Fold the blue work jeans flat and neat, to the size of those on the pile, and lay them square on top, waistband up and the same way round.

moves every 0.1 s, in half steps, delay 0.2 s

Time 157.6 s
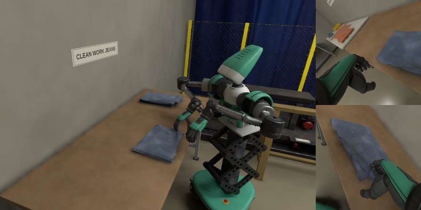C523 R554689596508600496404507472071t515508624i521592624m505596623r488586622l473587609e560630690 L558667526495600506579500562048t515484624i521422625m504421625r488421622l472419609e644620481

R481474519495476503500
R474474526496476501500 L501500504t500503500i500498500m500498500r500498500l500497500
R465476531495474503500 L501500518t500508500i500493500m500493500r500493500l500493500
R460480534495474503500 L503498535500500502500t500507500l500494500
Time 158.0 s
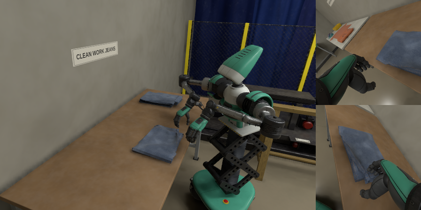C523 R551682599506600495410504457063t515508624i521586625m504586625r488586622l472588610e565628699 L558667526495600506579500562048t515484624i521422625m504421625r488421622l472419609e644621481

R456482538495474503500 L502500549
R454484537495474503500 L503500555500498502500l500499500
R452488537495474503500 L502502563500498502500e449488518
R454492535495474503500 L502502567500498502500
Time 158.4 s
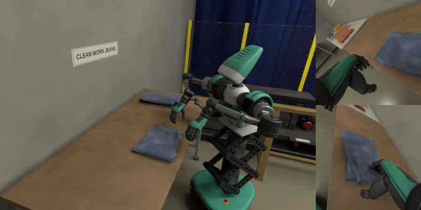C523 R543678606505600494419501441063t515508624i521585625m504586625r488586622l472588610e574627709 L559667534493600506578501562061t515491624i521415625m504415625r488414622l472413609e638620483

R457494532495472503500 L501504571500498502500
R459496528495472503500 L498504577499498504500
R461498526494474501500 L496504578499498504500
R464500525494474501500 L495506580500496502500e425492551
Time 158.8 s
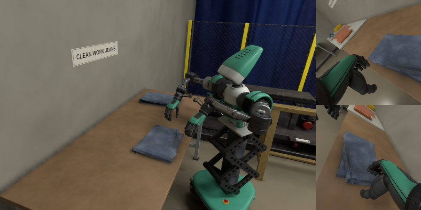C523 R534676613505600492432497427063t515508624i521585625m504586625r488586622l472588610e580627714 L559668548492599506577503563062t515492624i521415625m504414625r488414622l472412609e625618489

R464500523494474501500 L493506582500496502500
R466500521493474503500 L491506584497498504500
R467500519493474503500 L489508581497498504500
R469502519494474501500 L489508581499498504500e438500573
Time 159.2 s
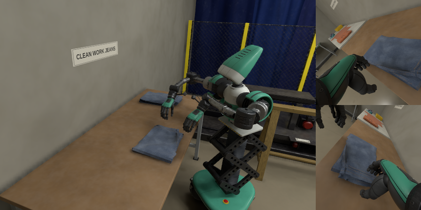C523 R526676617506599489446493416063t515508624i521585625m504586625r488586622l472588610e581627715 L558669565489599505576505565062t515492624i521415625m504414625r488414622l472412609e610618500

R469502517494476501500e489498492 L487508579499496504500e447476577
R471502518494478501500 L486510577497496504500e452460584
R471500518495478503500 L484510574497494506500e460458589
R475506516496478501500 L484516572495492507500e462482589
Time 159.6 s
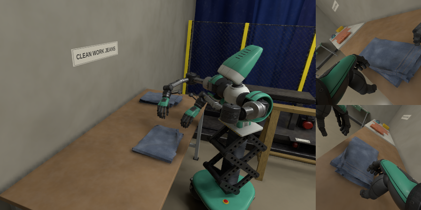C523 R520677621507599485462489408063t515508624i521585625m504586625r488586622l472588610e579627714 L555671581487599504574507567062t515492624i521415625m504414625r488414622l472412609e598614516

R474502512496480501500 L483514568495492507500e466502586
R478508513496482499500 L482520564495494505500e471518578
R478504511496482501500 L481518558495494505500e477530569
R480502511496484501500 L481518554497494506500e482540562
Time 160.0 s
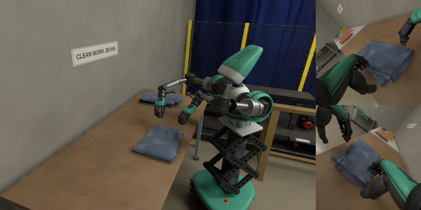C523 R515678624509598483476486404063t515508624i521585625m504586625r488586622l472588610e576629711 L552674596483599500570512570062t515492624i521415625m504414625r488414622l472412609e591613534

R483506507498486502500 L484516548497494506500e486548552
R485504506498488502500 L486512540497496506500e491544543
R491504503498492500500 L492510523
hold
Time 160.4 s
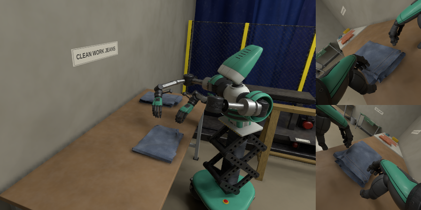C523 R510679626510598482488483402063t515508624i521585625m504586625r488586622l472588610e573630708 L548678607480598495566517573062t515492624i521415625m504414625r488414622l472412609e588622546

L502500500
L502498500
Rt500497500i500503500m500503500r500504500l500503499 L500500500t500502500i500498500m500498500r500497500l500498500
R499504496t500492500i500508500m500508500r500508500l500507498 L496504497t500508500i500492500m500492500r500492500l501495499e501510496
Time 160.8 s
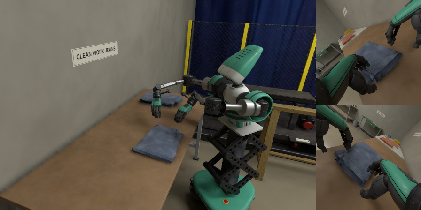C523 R510679626510598481489482402063t515508624i521585625m504586625r488586622l472588610e572630707 L547679608479598495566518573062t515492624i521415625m504414625r488414622l472412609e588623547

R498510489 L495510491500498500500l500495498e499520494
R499514484 L496516489502496502500l500496498e499526492
R499518482498502498500 L494520487502496502500e499528492
R497518479 L492520487500496502500e501526492
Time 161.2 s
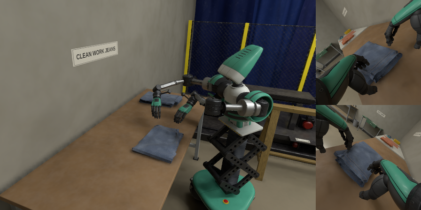C523 R510680625510598481489482402077t514501624i521593626m504593626r488593622l472593608e571631706 L547680607479598495565518574076t515499624i521408625m504407625r487407622l473409608e588626546

R499522480498502498500 L494522485500496502500e503530492
R497524479 L494526487499494504500e503536492
R497526481498502498500 L494528489501494504500e505542493
R499530482498502498500 L494530489e507548495
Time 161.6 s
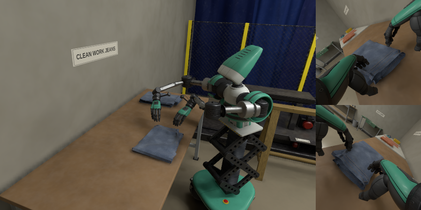C523 R509684621512597480488481403079t515500624i521593625m504594625r488593622l472593608e569632704 L545685604478597495563519576078t515500624i521407625m504407625r487406622l473409608e588632544

R498526486 L494526489502496502500e507536495
R500530486498502500500 L494530489500496502500e507534495
R500530488 L495530491e507536497
R500530490 L495528493e509536495
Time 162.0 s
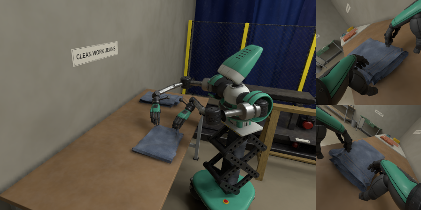C523 R509690617513597479487481403079t515500624i521593625m504594625r488593622l472593608e568635701 L544691602476597494560519578078t515500624i521407625m504407625r487406622l473409608e590640543

R500528490 L497526495e509532495
R499526492 L497526495e509526497
R499524494 L497524495e509524497
R499522496 L497520495e509524497
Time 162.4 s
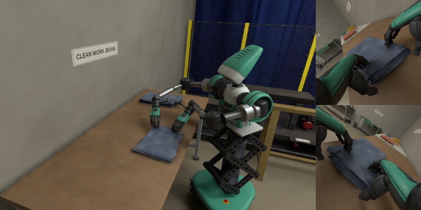C523 R509696615513597478486480403079t515500624i521593625m504594625r488593622l472593608e566637699 L543697601476597494559520578078t515500624i521407625m504407625r487406622l473409608e591647542

R500520498 L498518498e507522497
L500512498
R500514500t500501500
Rm501500500 L498510498500500500500t500501500i500500501
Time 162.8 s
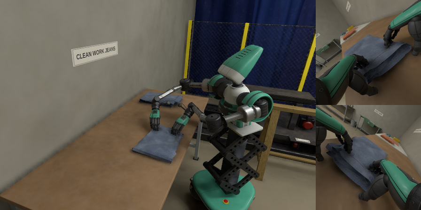C523 R508699614512597479486480403079t514500624i521593625m504594625r488593622l472593608e566638698 L542700600476597494559520578077t515499624i521407625m504407625r488406622l473409608e593650542

Lm500500501
Rt500503500i500498500m500498500r500498500l500501500 Lt500499500i500502500r500502500l499498499
R500512498500500498500t500507501i500497500m500499500r500495500l500497501 L496510497500500498500t500494500i500504500m500502500r500507500l500502501
R501512496502500498500t500515501i499493501m500496500r500495500 L495510495502500498500t500489501i500506500m500503500
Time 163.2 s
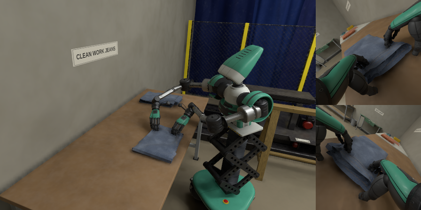C523 R508699614512597479486481403079t515500624i521593625m504594625r488593622l472593608e566638698 L542700600476597495559519578077t515499624i521407626m504407625r488406622l473409608e593651542

R501512494t501528499i499487500m500493499r500496500l500497501 Lt501480500i500510500m500505499
R501510492t501531498i499486500m500492499 L495508495498500500500t501478499i500511500m500506500r500505500l499502500
R499510494496500499500t502535492i500480498m500488499r500495500l500496500 L495508495t501474496i499516499m500509500r500506500l499504500
R500506498496500499500i500481498m500488499r500494500l500495500 L496506497498500502500t499509500i500501500m500503501r499502500l499499500
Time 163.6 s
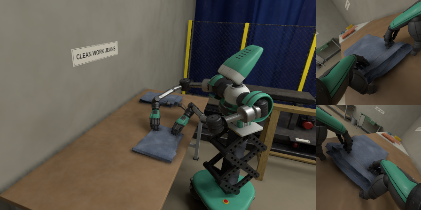C523 R508700613513597481486482403056t516517625i521587626m504589625r488588622l472590609e565638697 L542700599476597495559518579059t516486625i521413625m504411624r488412621l473411609e593651541

R500506500t500505498i500489499m500493500r500496500l500498500 L498506498i500497500m500501501l500498500
R500506500498500500500t499485504i500497500r500496500l500496500 L498506500500500500500t499516501i500499500m499504501r499503501l500502500e506512499
R500508500t498471506i500506500m500504501r500501500l500500501 L496506497500500500500i500499500m499503501r499502501l501503500
R500508498498500500500t498479504i500501500m500498501r500496500l500495500 L497508495498500500500t500501500i500502500m500503501r500503500l500500499
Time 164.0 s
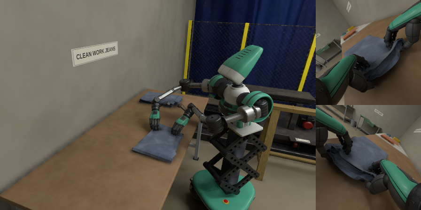C523 R508700612512597478486479403025t517539619i521577625m504579624r488583622l472586609e565639697 L541700598475596493559521578056t515487624i521417625m504415625r488415621l472411609e593651541

R500506498498498500500t499485501i500504500m500501501r499500500l500499500 L499508496498500502500t500495500i500502500m500501500r500505500l500503499
R501508496498498500500t500494501i500500501m500499501r500497500l500497499 L497508495498500502500t501486499i500506500m500503499l500506500
R499508496498500500500t500494500r500499500 L495508495498500502500t501474496i500512499m500505499
R501510496496500499500t499499500i500498500m500497500r500497500l500498500 L495508495498500502500t503465490i500519497m500510498r500505500l500504500e504512501
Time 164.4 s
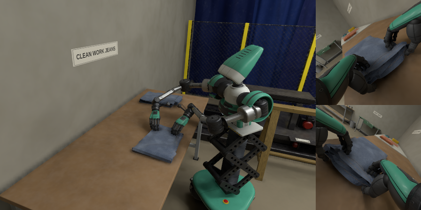C523 R508700611512596475486477404048t515517624i521580625m504579625r487581622l472582609e565639697 L541700598473596491558523578050t515484624i521419625m504418625r488419622l472418609e593652541

R501510496496500499500t500504500m500499500r500494500l500495500 L496506497498500502500t502472491i500518497m500511499r500506500l500506500e506518501
R501510496496500499500t500515498i500494499m500497499 L498506498498500502500t501488497i500512498r500508500l500508500e506518501
R499512494494500501500t502528494i500488498m500494498 L498506498498500502500t499502502i500507499m500506500r500509500l500508500e504510501
R499510494494500501500t503538487i500480495m500489497r500497500l500497500 L496508497498502502500t499505502m500504500r500508500l500506500e502506502
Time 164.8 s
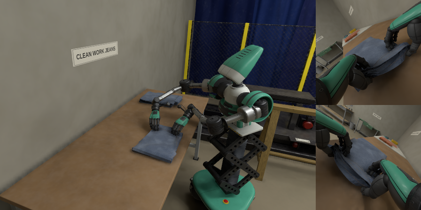C523 R508699611512596473486475404047t516516624i521578625m504578625r487576622l472578609e566640697 L540700597472595489558526577013t517457618i521430624m504426624r488424622l472424609e594654541

R501506496494500501500t503531488i499480495m500489498r500496500l500495500 L498508498496502501500t498507503i500502500m500502501r500505500l500502500e504506503
R500506498494500499500t501516494i499485497r500494500l500494500 L498508498495500503500t498511503i500499501r500502499l500498500e506512503
R500506498494498499500t500505499i500488498m500494500r500494500l500494500 L498508498495500503500t497514503i500496501m500499501r500500499l500496500e505514505
R499508496494498501500t500502501i500489499r500494500l500495500 L497508495495500503500t498509502i500499501m500501501r500502499l500499500e506514503
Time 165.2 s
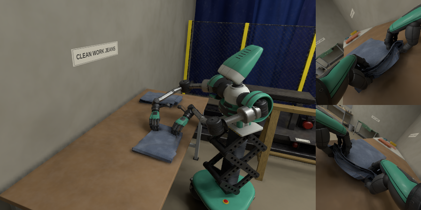C523 R508700609511594469486470406011t517544618i521570624m504570624r488572622l472573609e566641697 L539700596469594486558530576018t518464622i521433624m504430624r487429622l472430609e594655542

R499506496492500501500t499500501i500491499r500495500l500496500 L495508495495500503500t498505501e501506504
R499506496492500501500r500496500l500497500 L495508495493500505500t500495500i500502500m500499501r500505500l500505500e497494506
R501508496492500501500t499502500m500497500r500496500l500497500 L497508495491500505500t501481496i500508498m500502500r500505500l500505500e491482507
R499508494490500500500t499504499m500497500 L495508493491500507500t502470489i499514495m500505498r500505500e487474508
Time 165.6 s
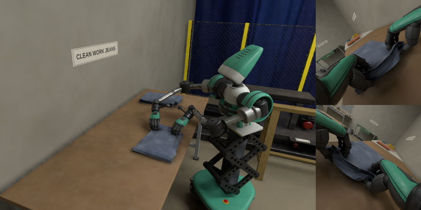C523 R508700609510592463487465407013t517539621i521567625m504567624r487565622l472567609e567643697 L539700596466592482556535575029t516476624i521432625m504432624r488430621l472429609e594656543

R499508496490500500500t500512496i500489497m500495499 L495508493491500507500t504462482i499521493m500510497r500505500l500503500e486470510
R499506496490500500500t501518493i500487496m500494498l500499500 L495506493493500505500t503469484r500505500e488472510
R499506494494500501500t502525488i499482494m500492497r500498499 L495506491495498503500l500502500
R499506492t502527486i499481493m500491497l500499500e503514496 Lt502473485i499522492m501510497r500505499l500502500
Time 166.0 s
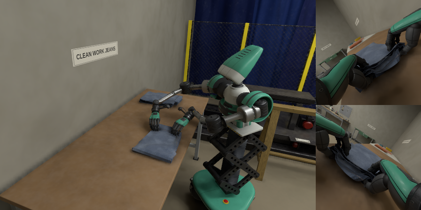C523 R507700608509590457487458410011t517539621i521565625m504565624r487563622l472564609e567645698 L538700595462589476555543572010t518459620i521435624m504434624r487433622l472434609e592650545

R499506492t502528485i499479493m500490497 L495508493t502472485r500505499l500503500
R499506492t502528485i500478492r500498500l501499500 L495508493i500523492m501510497e505512493
Rt503528484i500477492m501489496l501498500 L495508491m500510497r500505499l500502500e506516491
R499506492t503529484i499476491r500497500l500498500 L495508491t503471484i499524491m500511497l500502500e505514493
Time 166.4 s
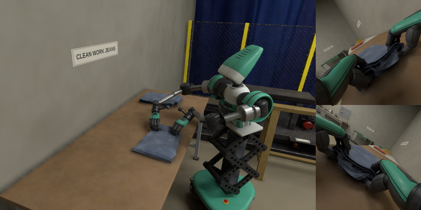C523 R507700607509589455487456411008t518542621i520566625m503564624r487562621l472563609e568647697 L538700594460588474554545572008t518458621i520435625m504435624r487436622l472437609e592650545

Rm501489496l500498500 L495508493500500498500r500505499
Rm500488496 Lt502470483m500511496r501505499
Rr500498500l500499500 Li499524491l500501500
Rt503529483i500475491 L497510493
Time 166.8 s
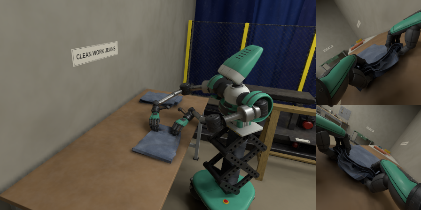C523 R507700606509589455487456411007t518542621i520566625m503563625r487560622l473561609e567647697 L537700594461588475554545571007t518459621i520436625m503436624r487438622l472439609e592651544

Rt503530483l500499500
Lt503469483m501511496r500504499
Rr500498500l500499500
Ri499475490m501488495 Ll501501500
Rt503531482l500499500 Lt503469482i501525490m502512496r501507497
hold
Lt503468482l500501500
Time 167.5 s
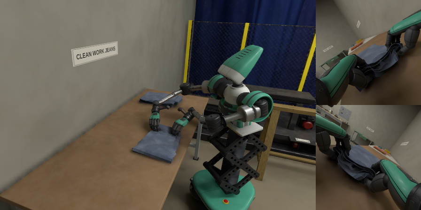C523 R507700606509589454487456411006t517543621i517565625m503562625r487558622l472559609e567647697 L537700594461588475554545571007t517459621i520436625m503437624r487438622l473440609e592651544

Lr500505498
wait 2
R498502498 L499502496502500498500t502468481
R498494498504500499500 L497494495503500496500e497490493
R499486496 L497488493505500497500i498525490e495482491
R499478496506500499500 L497480495505500497500m500512495e496478489
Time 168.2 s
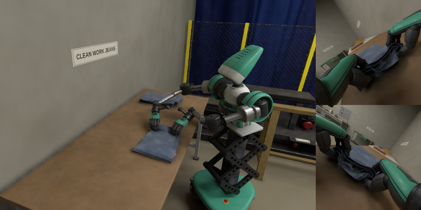C523 R507699606509589455487456411006t517543621i516565625m503562625r487558622l472559609e567647697 L537699593461589475554544572007t518459622i522437625m505437625r487440621l473441609e592650543

R499474496506500499500r500499499 L499474496505502497500t502467481l500501500e496478489
R499470496506500499500i504474491 L499470496505502497500t502469483i495521491m500511496e496480487
R499468494506500499500 L499468496505502497500t500476489i495517494m500509497r500501500e496480487
R499466494506500499500t503528485i504476491m502489496r500499500 L499468496505500497500t500483494i497514496m500507498r500499501l500501500e498482488
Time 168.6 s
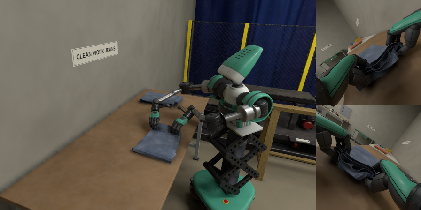C523 R507695605510590458487459409005t517543621i516565625m503561625r487557622l472559609e566644697 L537695593463590478556541572005t518459622i525439625m504438625r488443620l473442609e591646541

R497466493506500499500t501521490i503479493m502491497l500499500 L497466493505500497500t500486495i499513496e498480488
R497464493506500499500t499514494i502484495m501493498r500498500 L497466493505500495500i499513496l500501500
R497464491506500499500t498512496i500485496 L497464491505502495500t501483494m500507498l500502500
R498464489506500499500l500499500 L497464491505502497500t502479491i499515495m500508497r500501500l500501500
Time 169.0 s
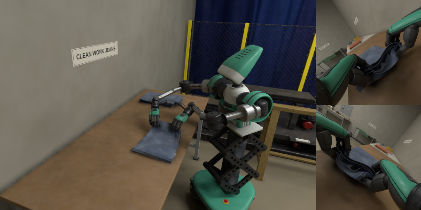C523 R506689604511592462487464408006t520542622i521565626m504561625r487557622l472558609e565640697 L536689592465592481557537574007t516461623i521439626m504438625r488443621l473443609e591642538

R496466489506500499500 L495464491505502497500t502475488i499517493m501509496
R496466489506500499500t498516494r501498500l500499500 L495466491505500497500t503471485i499520492m501511496r500502499
R496466489506500499500 L496466489505500497500t504467482i498522491m501512495r501503499l500501500
R496468489506500501500 L496466489505500497500t504464480i497523490m500513495e501480484
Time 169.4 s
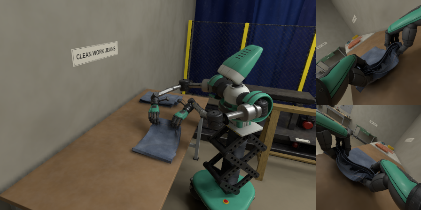C523 R505682602511593466487468406007t519539623i521563626m504560625r487556622l472557609e563637695 L535682590468594485559532574006t516460623i522440626m504439625r487443621l472444609e591640535

R494468489506500501500i499486495 L494468489505502497500t504463478i498525489m501513494e501474484
R494470489506500499500 L494470489505502497500t505462478m501513494r500502499e500472486
R494472489504500499500 L496472487503500496500t504462477m501514494l500501500e500472486
R496476489504500499500 L496476489503500496500i497525489e500472488
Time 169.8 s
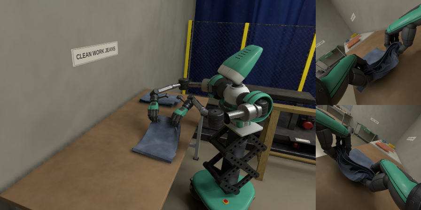C523 R504676600511595471487472405007t519540623i521563626m504560625r488555622l472557609e561634692 L534675588470595488560528575005t517460624i524441626m504439626r488445620l472445609e591635532

R495478491504500501500 L495478491503500496500t505462477r500501500e502474490
R495480493504500501500t499518492i500485495m500493497 L495480491i498526488e502476490
R499488496t499517493m500494498 L499488494502500498500m501514494e501486494
Ri500486496 Lr500502500
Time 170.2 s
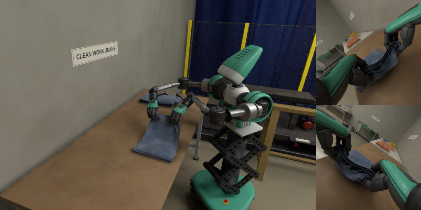C523 R503671598512596474486475404007t519539623i521563626m504560625r488555622l472557609e560631690 L533671586472596491561525575004t515460624i520441626m503440626r488446620l472446609e591630529

hold
Rl500499500 L502498502
Rm501494497 Lr500502499
hold
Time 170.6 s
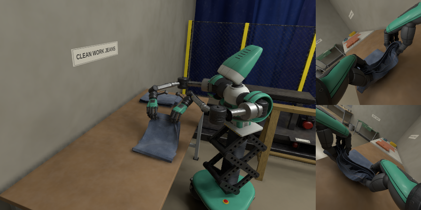C523 R503670598512596474486476404007t519540623i521563626m504560626r488555622l472556609e560631689 L533670585473596491561524575004t516460624i521441626m503440626r488447620l472446609e591629529

R502496502 Lt505461477
L502496502
hold
hold
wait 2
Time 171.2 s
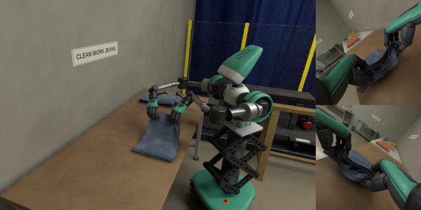C523 R503670598512596474486476404007t519539623i521563626m504560625r488555622l472556609e560631690 L533670585473596491561524575004t516460624i521441626m503440626r488447620l472446609e591629529

R500492498 L500494498e500490498
R501488496500498500500 L499488494e501480496
R499482496t499519492i499484494m500493497 L499482492e503474492
R497480493t499518493i499485495 L499480492e503474494
R497474491t499519492 L499476492e503472494
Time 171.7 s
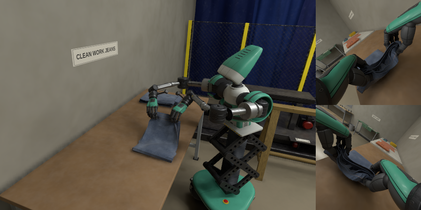C523 R503668597513596474487476404007t519540623i521563626m504560625r488555622l472556609e559631689 L532668584473596491561524575004t516460624i521441626m503440626r488447620l472446609e592626528

R498474489502500498500t499518493 L497474491502498498500l500501500e503472492
R496470489t499519492i499485495 L496470489e505464493
R496470489t499523490i499482494m500492497 L496470487e507456493
R496466489t498517493i499486495m500494497 L496466487e509452493
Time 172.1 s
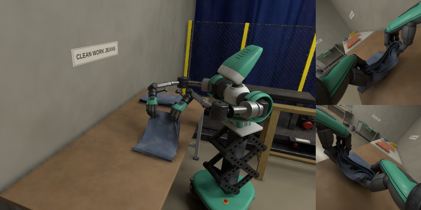C523 R502664595513596475487477404007t519539624i521563626m504559625r488555622l472556609e558629686 L531663583473596493561523576004t516460624i521441626m503440626r488447620l472447609e592620527

R496464489502500500500t499521491i499483494m501493497 L496464489e509462491
R496462487t499519492i500484494m501493497r500498500 L496462487e512462490
R496460485502500500500t500523490i500482494m501492497 L496462485502500498500e514458490
R494460487t500522490i500483494 L494460485e514462490
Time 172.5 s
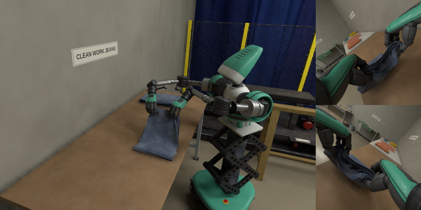C523 R500657593513596476487478403007t519540623i520563626m504559625r488554622l472556609e557626683 L530657580473596493561523576004t516460624i521441626m503440626r488448620l472447609e594612526

R494458487t499519492i499485495m500493497 L494458487
R494458487t499523489i499482493m500492496 L496456487
R494454485500500500500t500527487i499480492m500491496 L496454487
R496454485t501531484i499477491m501490495l500499500 L496454487
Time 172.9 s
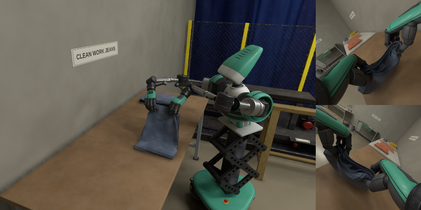C523 R499648590513596477487478403006t519540623i521562626m504559626r488554622l472556609e555622679 L529648577474596494561522576004t516460624i521441626m503440626r488448620l472447609e596606524

R496454485502500500500t502534481i499476490m501489495e496472475 L496454487
R496454487t501533482e499472478 L496456485500500500500
R494454487t502534481m500489495e500474476 L494454485
R494456487t502537478i499473488m500488494 L494454485e515470494
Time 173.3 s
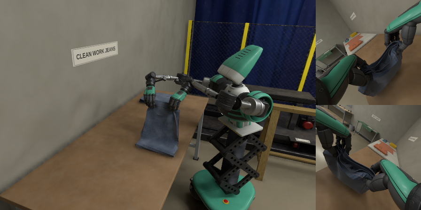C523 R498640587514596477487479403005t519541623i520562626m504558625r488553622l472555609e554617674 L528640574474596494561521576004t516459624i521441626m503440626r488448620l472447609e598603522

R494456485 L496456485e518460499
R496456485500502500500m501487494 L496454485e519464497
R496456487r500499499l501499500 L496456487e512478498
R498456489r500498499 L496456489500502500500e509486497
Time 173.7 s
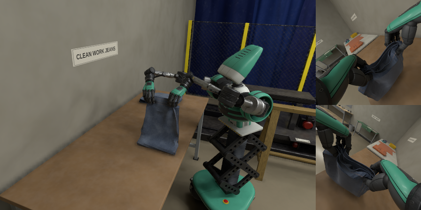C523 R496631584514596477486479403004t521541623i524562626m503557625r488553622l472555609e554613668 L526631571474596494561521576004t516459624i521441626m503440626r488448620l472447609e601596522

R499458492t501538477 L497458491e508486499
R501460496500502500500i495473488 L501458494500502500500e508484501
R502460500 L500460498
R502460502498504502500 L500462500498504502500
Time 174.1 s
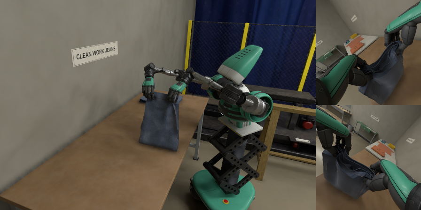C523 R496624582514596477485480403004t521541623i524562626m503557625r488552621l473554609e554609663 L525624569474597495562521576004t516459624i521441626m503440626r488448619l472447609e603594522

R504464503498504502500i495472488 L502466500
R503466505498506502500 L502466498498504502500m501514493
R505470505498504502500 L502468498498506502500
R503474505496504501500l500499500 L502472498498506502500
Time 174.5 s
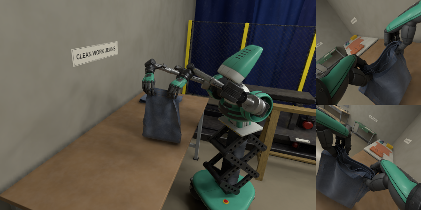C523 R496617583512596476483478404004t520542623i522563627m503557625r488552621l473554609e555606663 L525617569474596494564522574004t516459624i521441626m503440626r488448619l472447609e604591522

R503476505498506502500 L502474500498506502500
R503478505498506502500 L502478500498504502500
R505482505 L502482500498502502500
R504488503m502487494 L502488500
